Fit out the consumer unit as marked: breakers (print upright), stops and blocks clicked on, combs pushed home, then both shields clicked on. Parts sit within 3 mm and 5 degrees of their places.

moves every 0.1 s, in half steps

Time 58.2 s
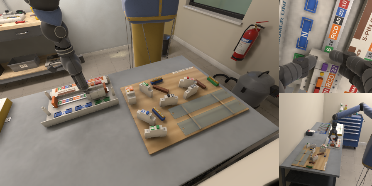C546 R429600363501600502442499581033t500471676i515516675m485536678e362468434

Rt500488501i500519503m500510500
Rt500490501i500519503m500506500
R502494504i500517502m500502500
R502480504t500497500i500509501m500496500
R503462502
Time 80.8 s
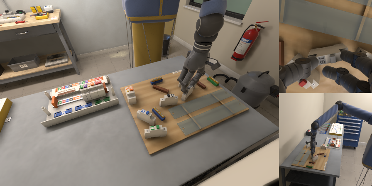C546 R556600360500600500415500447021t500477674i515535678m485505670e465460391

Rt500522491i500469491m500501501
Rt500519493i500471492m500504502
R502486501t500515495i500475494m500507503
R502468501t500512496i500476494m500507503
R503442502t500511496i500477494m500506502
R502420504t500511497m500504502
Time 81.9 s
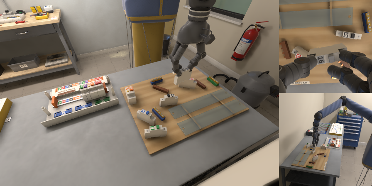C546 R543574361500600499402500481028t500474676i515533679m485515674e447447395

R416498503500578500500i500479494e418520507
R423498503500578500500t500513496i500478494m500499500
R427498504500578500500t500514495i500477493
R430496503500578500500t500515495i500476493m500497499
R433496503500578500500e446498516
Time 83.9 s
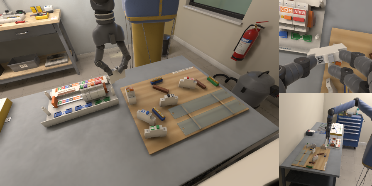C546 R471574362500600498592500539029t500473676i515533679m485516675e384453418

R438498502499576497500e450522531
R437496504499576497500t500512496i500479494e448522535
R436496505500578500500e458500534
R435496504500578500500e461490536
R435494504500578500500e458500537
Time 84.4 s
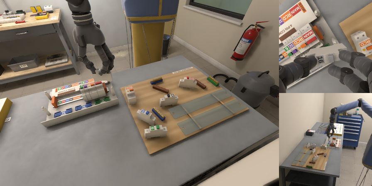C546 R453574362500600498595499468029t500473676i515533679m485515675e372454428

R430496503499578497500e450518541
R424498502499578497500e449522543
R418498503500578500500e452522542
R413496504500578500500e453524545
R418504503498570499500e451528547
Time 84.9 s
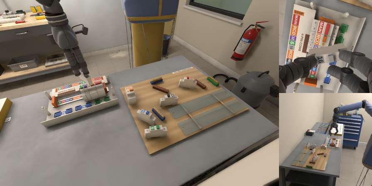C546 R431574362501600498549498413029t500473676i515533679m485515675e359459440

R427514504498558499500e463526537
R452524504500540500500
R477530502500526500500
R494522501500514500500
hold
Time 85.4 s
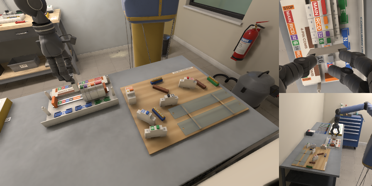C546 R420581363501600498516497401029t500473676i515533679m485515675e353464445

hold
hold
hold
R501508498501502498500
R502522497502506497500
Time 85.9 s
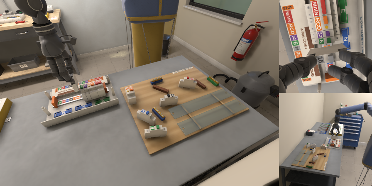C546 R419582363501600498515498401029t500473676i515533679m485515675e353465445

R502538497t500511497m500501500
R503548499
R503552502e506522487
R505546503
R504534505
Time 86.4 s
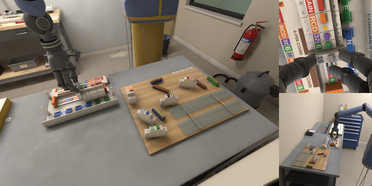C546 R420595362502600499513499401029t500473677i515533679m485516675e354470442

R502524504
R501516503
R501512503
R503510502
R502512501
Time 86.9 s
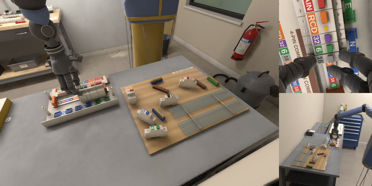C546 R420599362502600498513498401029t500472677i515532678m485516675e354473441

R502516501
R502520501t500517494i500482496m500498500
Rt500518494i500482496
Rt500520493i500479495m500496499
R501518503m500496499
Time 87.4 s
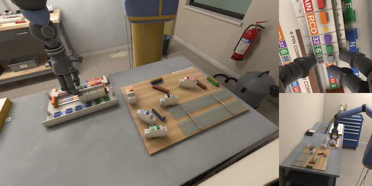C546 R420600362502600499513499401028t500473676i515533678m485514675e355473440

Rt500520493
Rt500515495i500483496m500499499
R501506503t500505499i500494499m500501500
R501498503t500499500i500501500m500503500
R501496503t500497500i500502500m500504501
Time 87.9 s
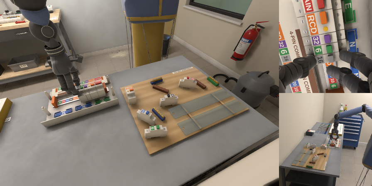C546 R420600362502600499513498401029t500472676i515534679m485513674e355473441

R501496503t500496500i500503500m500505501
Rt500496500i500504500m500505501
Rt500487501i500510500m500520503
Rt500485501i500506500m500521503
R503494502t500490501i500502500m500519503
